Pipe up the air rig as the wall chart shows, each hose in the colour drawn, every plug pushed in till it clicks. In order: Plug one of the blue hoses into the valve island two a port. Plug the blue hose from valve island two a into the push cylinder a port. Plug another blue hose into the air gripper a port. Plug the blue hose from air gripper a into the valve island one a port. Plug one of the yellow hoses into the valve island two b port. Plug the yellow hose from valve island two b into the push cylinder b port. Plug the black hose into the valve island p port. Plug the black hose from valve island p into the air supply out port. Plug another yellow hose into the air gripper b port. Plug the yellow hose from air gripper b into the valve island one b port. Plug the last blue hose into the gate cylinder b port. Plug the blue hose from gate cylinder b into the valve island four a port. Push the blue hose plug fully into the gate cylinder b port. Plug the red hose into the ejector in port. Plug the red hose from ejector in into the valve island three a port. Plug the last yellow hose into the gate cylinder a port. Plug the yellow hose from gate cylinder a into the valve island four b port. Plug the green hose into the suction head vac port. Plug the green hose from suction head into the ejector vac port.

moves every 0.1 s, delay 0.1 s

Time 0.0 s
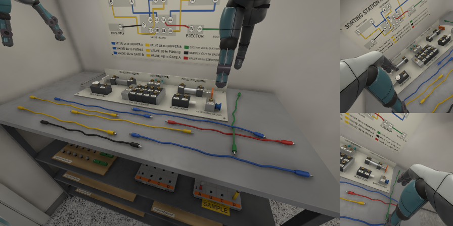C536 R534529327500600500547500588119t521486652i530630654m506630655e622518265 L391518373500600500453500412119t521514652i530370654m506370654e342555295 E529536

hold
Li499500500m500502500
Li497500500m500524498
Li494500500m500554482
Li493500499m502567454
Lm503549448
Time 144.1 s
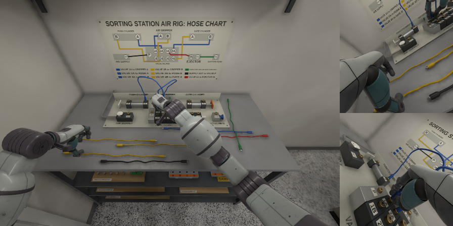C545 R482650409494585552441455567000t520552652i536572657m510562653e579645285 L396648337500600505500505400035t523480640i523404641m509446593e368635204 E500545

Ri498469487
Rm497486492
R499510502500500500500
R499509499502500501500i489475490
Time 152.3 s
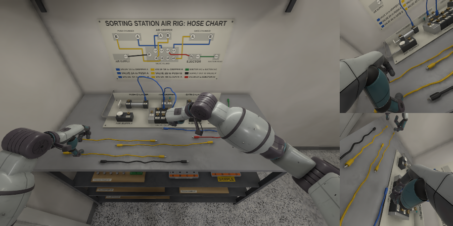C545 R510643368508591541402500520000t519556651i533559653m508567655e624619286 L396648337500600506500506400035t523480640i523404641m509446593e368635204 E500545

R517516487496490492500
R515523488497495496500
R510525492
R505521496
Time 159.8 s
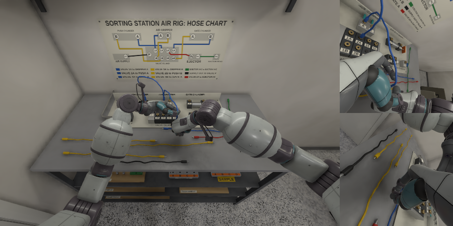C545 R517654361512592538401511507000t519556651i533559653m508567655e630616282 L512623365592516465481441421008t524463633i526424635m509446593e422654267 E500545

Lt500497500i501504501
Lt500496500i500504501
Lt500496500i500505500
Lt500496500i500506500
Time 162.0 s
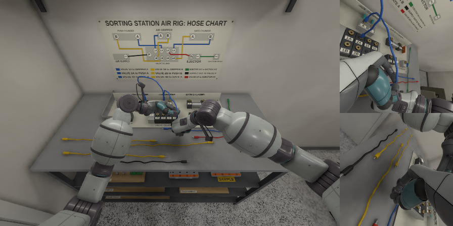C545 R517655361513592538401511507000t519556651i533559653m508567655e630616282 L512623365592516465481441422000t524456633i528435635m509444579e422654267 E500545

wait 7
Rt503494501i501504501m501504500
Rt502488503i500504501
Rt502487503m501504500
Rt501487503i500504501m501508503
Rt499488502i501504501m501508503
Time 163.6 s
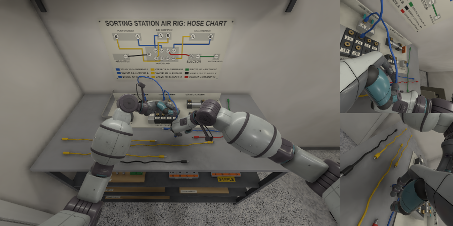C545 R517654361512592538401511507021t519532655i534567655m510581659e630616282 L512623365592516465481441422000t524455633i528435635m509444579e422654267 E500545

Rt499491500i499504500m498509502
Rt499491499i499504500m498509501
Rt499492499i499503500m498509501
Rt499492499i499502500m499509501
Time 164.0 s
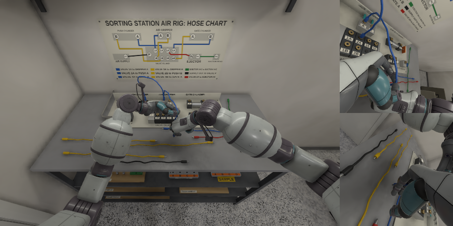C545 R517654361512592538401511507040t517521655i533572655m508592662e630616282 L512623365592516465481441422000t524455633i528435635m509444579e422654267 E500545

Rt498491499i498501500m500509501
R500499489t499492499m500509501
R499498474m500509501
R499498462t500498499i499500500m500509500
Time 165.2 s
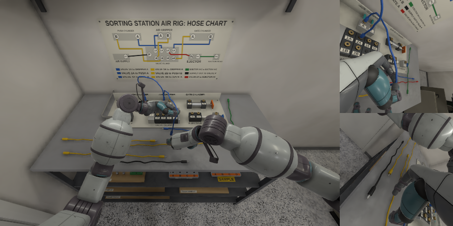C545 R517653339512592538401511507069t515510653i530574655m506626663e637617272 L512623365592516465481441422000t524455633i528435635m509444579e422654267 E500545

Rm500505498
Rm500505498
Rm500506498
Rm500506498
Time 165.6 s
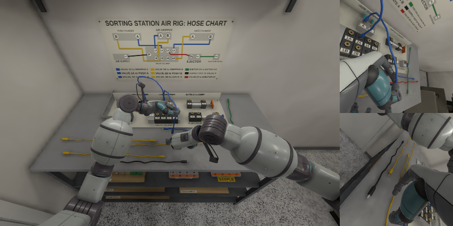C545 R517653339513592538401511507073t515510653i530574655m506633660e637617272 L512623365592516465481441422000t524455633i528435635m509444579e422654267 E500545

Rm500506498
Rm500506498
Rm500506498
Rm500506498
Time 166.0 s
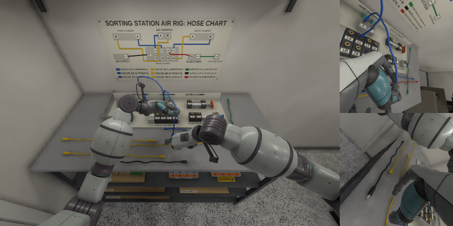C545 R517653339513592538401511507077t515510653i530574655m506640658e637617272 L512623365592516465481441422000t524455633i528435635m509444579e422654267 E500545

Rm500505498
Rm500504498
Rm500504498
Rm500504498
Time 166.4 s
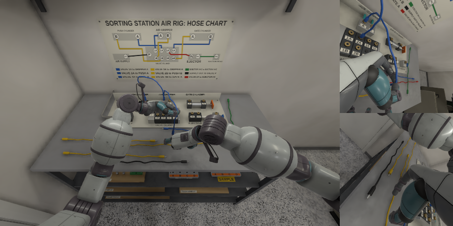C545 R517653339512592538401511507080t515510653i530574655m506647656e637617272 L512623365592516465481441422000t524455633i528435635m509444579e422654267 E500545

Rm500505497
Rm500504497
Rm500505497
Rm500506497
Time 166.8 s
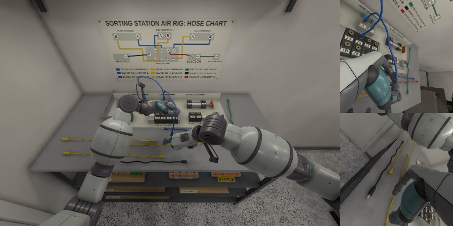C545 R517653339512592538401511507083t515510653i530574655m506652652e637617272 L512623365592516465481441422000t524455633i528435635m509444579e422654267 E500545

Rm500506497
Rm500505497
Rm500505497
hold
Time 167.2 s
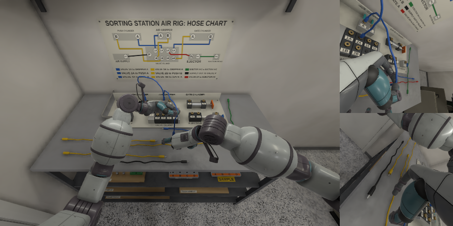C545 R517653339512592538401511507086t515510653i530574655m506659649e637617272 L512623365592516465481441422000t524455633i528435635m509444579e422654267 E500545

hold
hold
hold
hold
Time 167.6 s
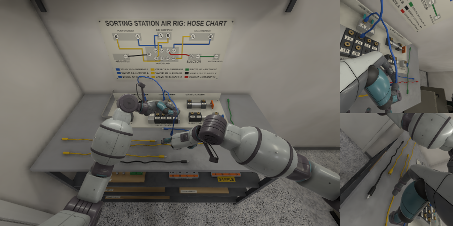C545 R517653339512592538401511507088t515510653i530574655m506662647e637617272 L512623365592516465481441422000t524455633i528435635m509444579e422654267 E500545

hold
hold
hold
hold
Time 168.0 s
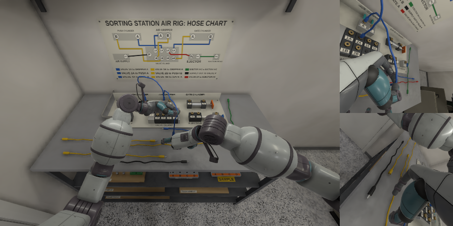C545 R517653339512592538401511507088t515510653i530574655m506662647e637617272 L512623365592516465481441422000t524455633i528435635m509444579e422654267 E500545

hold
hold
hold
hold
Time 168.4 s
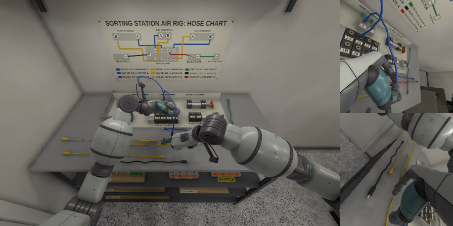C545 R517653339512592538401511507088t515510653i530574655m506662647e637617272 L512623365592516465481441422000t524455633i528435635m509444579e422654267 E500545

hold
hold
hold
hold
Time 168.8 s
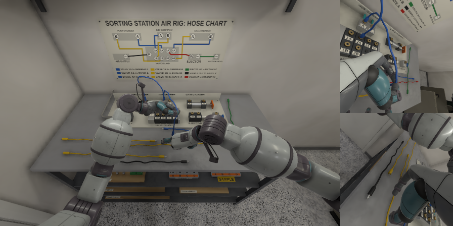C545 R517653339512592538401511507088t515510653i530574655m506662647e637617272 L512623365592516465481441422000t524455633i528435635m509444579e422654267 E500545

hold
hold
hold
hold
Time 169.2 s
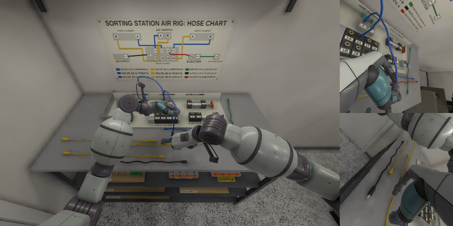C545 R517653339512592538401511507088t515510653i530574655m506662647e637617272 L512623365592516465481441422000t524455633i528435635m509444579e422654267 E500545

R512492500501497502500t506499500i504511500m502475507 L496498502505501499500
R524484500503493504500t506503501m503463508 L491495504510502497500
R532475504504490506500t505506501m502465506 L488492505514502496500
R529472507504488507500t502510500m501478501 L487492505515502495500
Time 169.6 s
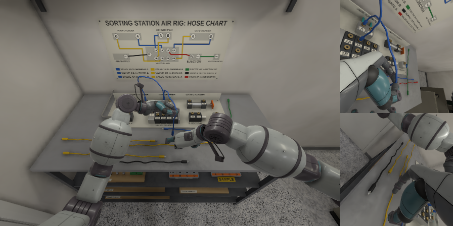C545 R521650339509591540400508503081t519510653i533582655m508640653e642612269 L510622365592517465479447418000t524455633i528435635m509444579e422654266 E500545

R516471514505487508500t501508500i500501500m500489500 L486492506516503495500
R500475520506486509500t500508500m500491500 L485492507517503495500
R486477526506486509500t500508500m500491500 L484492507517503494500
R480477529505486508500t500509500m500490500 L484492507517503494500
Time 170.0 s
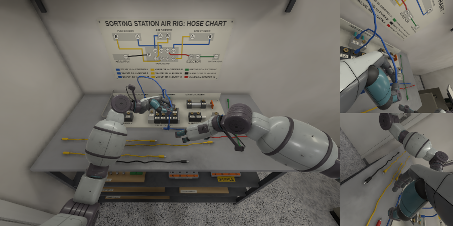C545 R527639344491588547401498485061t521520654i534585655m509617654e651600266 L504618368592520466473468409000t524455633i528435635m509444579e419655265 E500545

R480478528505487508500t500508500m500489500 L486492506515503495500
R482481525505489507500t500502500m500489500 L488492505514502495500
R486485520504491506500t500502500m500489500 L491494504511502496500
R489487515503493505500m500489500 L493496503509501497500
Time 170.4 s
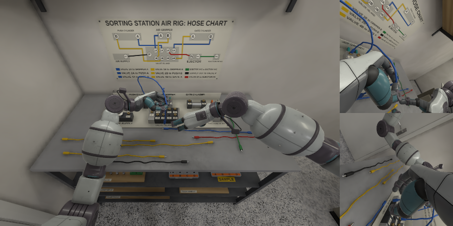C545 R518630355472582549406489466045t521529654i533585655m509604655e646602274 L499615370592521467468492406000t524455633i528435635m509444579e420655263 E500545

R494493509502496502500m500489500 L495497502
Rm500489500 L498499500
Rt501506498i500497499m500499499
Rt500501500i500501500m500499500
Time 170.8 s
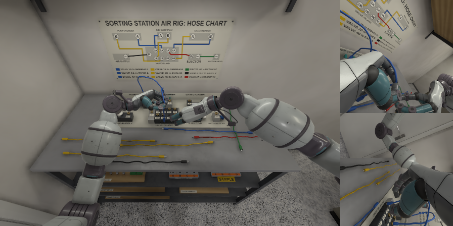C545 R515626360466580550410486460038t521530654i533585655m509590655e643604278 L497614371592521467467500406000t524455633i528435635m509444579e420655263 E500545

Ri500501500m500498500
Rt500502500i500499500m500497500
Rt501511498i500495499m500494499
Rt500499500i500501500m500498500
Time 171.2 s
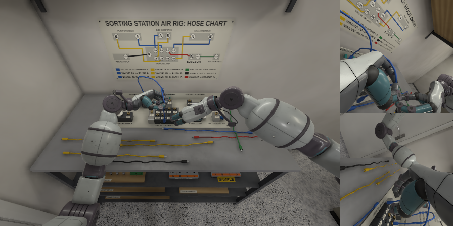C545 R515626360466580550409486460035t521531653i533585655m509588654e643604278 L497614371592521467467500406000t524455633i528435635m509444579e420655263 E500545

Ri500502500
hold
hold
hold
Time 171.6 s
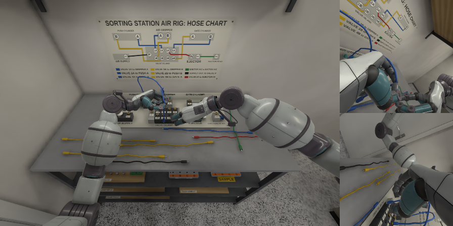C545 R515626360466580550409486460033t521532653i533585654m509585654e643604278 L497614371592521467467500406000t524455633i528435635m509444579e420655263 E500545

hold
hold
hold
hold
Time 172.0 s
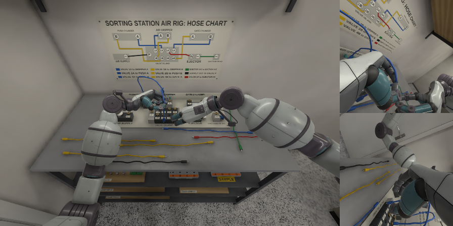C545 R515626360466580550409486460034t521531653i534585654m509585654e643604278 L497614371592521467467500406000t524455633i528435635m509444579e420655263 E500545

hold
hold
hold
hold
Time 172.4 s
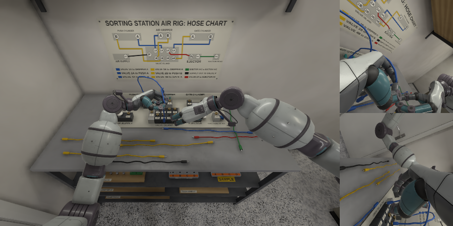C545 R515626360466580550409486460034t521531653i534585654m509585654e643604278 L497614371592521467467500406000t524455633i528435635m509444579e420655263 E500545

hold
hold
hold
R491506502502500500500
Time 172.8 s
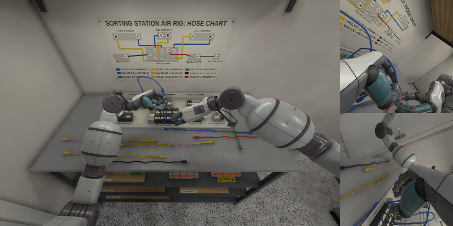C545 R515626360466580550409486460034t521531653i534585654m509585654e643604278 L497614371592521467467500406000t524455633i528435635m509444579e420655263 E500545

R482513505504500500500
R474518507506500500500
R472519509507500500500e482514509
R471521511507500500500
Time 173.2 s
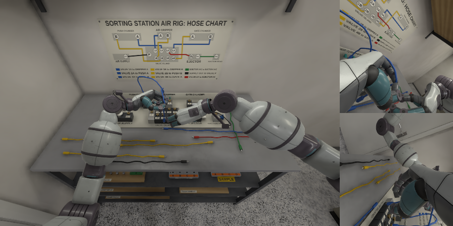C545 R509630362466577554409488459034t521531653i533585654m509585654e638608280 L497614371592521467467500406000t524455633i528435635m509444579e420655263 E500545

R474521513507500500500
R477521517505500500500
R482519522
R486516524
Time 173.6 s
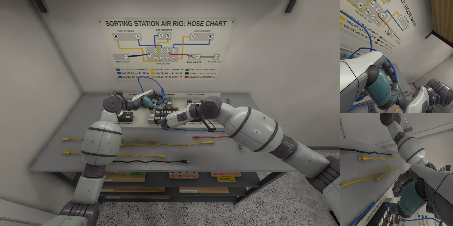C545 R498639368466572560409492458034t521531653i533585654m509585654e630614285 L497614372592521467467500406000t524455633i528435635m509444579e420655264 E500545

R490514521
R494510517
R496507513
R498504507
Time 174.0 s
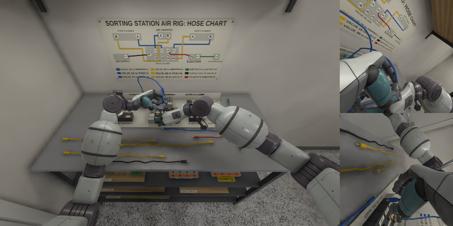C545 R493645376466572560410492458034t521531653i533585654m509585654e623618289 L497614372592521467467500406000t524455633i528435635m509444579e420655263 E500545

hold
hold
hold
hold
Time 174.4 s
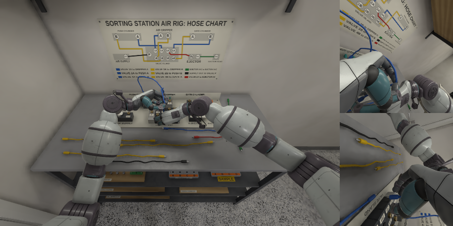C545 R493646378466572560409492458034t521531653i533585654m509585654e621618290 L497614372592521467467500406000t524455633i528435635m509444579e420655264 E500545

hold
hold
hold
hold
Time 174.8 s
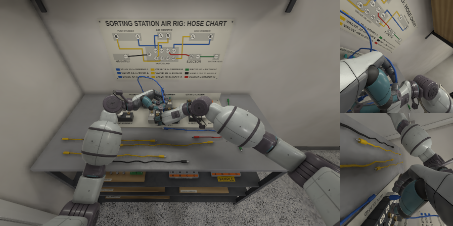C545 R493646378466572560409492458034t521531653i533585654m509585654e621618290 L497614372592521467467500406000t524455633i528435635m509444579e420655264 E500545

R501500501498500500500t500503500i500498500m500498500
R501500502496500501500t500506500i500496500m500496500
R501500502m500495500
Rt500505500i500496500m500495500
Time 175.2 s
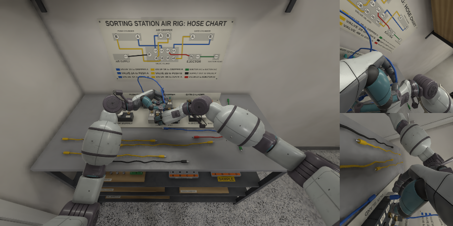C545 R493646379466573559409491459030t521533653i533583654m509584654e621618291 L497614372592521467467500406000t524455633i528435635m509444579e420655264 E500545

Rt500504500i500496500m500495500
Rt500504500i500496500m500495500
Rt500504500i500496500m500495500
Rt500504500i500496500m500495500
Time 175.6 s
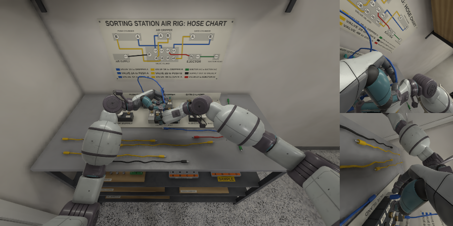C545 R493646379465574558410490459019t522539653i533578654m509577654e621618291 L497614372592521467467500406000t524455633i528435635m509444579e420655264 E500545

Rt500504500i500496500m500495500
Rt500504500i500496500m500495500
Rt500505500i500496500m500495500
Rt499500500i500501500m500495500
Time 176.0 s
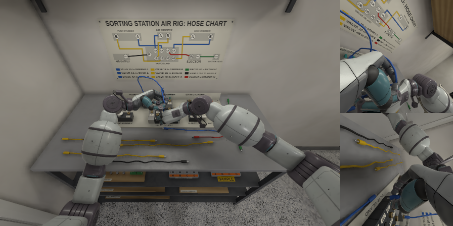C545 R493646379465574558410490459009t522543653i534574655m509571654e621618291 L497614372592521467467500406000t524455633i528435635m509444579e420655264 E500545

Rt500499500i500501500m500495500
Rt500506498i500497499m500499499
Rt501515496i499492498m500496497
Rt501515496
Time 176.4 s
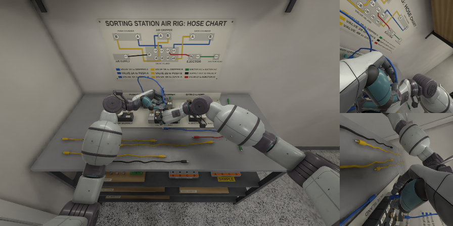C545 R493646379465574558410490459006t521544653i534574655m509566655e621618291 L497614372592521467467500406000t524455633i528435635m509444579e420655264 E500545

Rt502514495i498491497m500495497
Rt503513495i498489496
Rt503513495i498488496
Rt503513496m499497499
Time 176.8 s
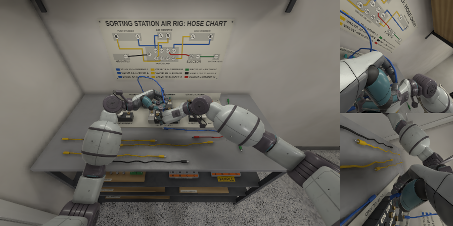C545 R493646379465574558410490459000t520549652i534574655m509564652e621618291 L497614372592521467467500406000t524455633i528435635m509444579e420655264 E500545

hold
hold
hold
Rt504514496i497488496
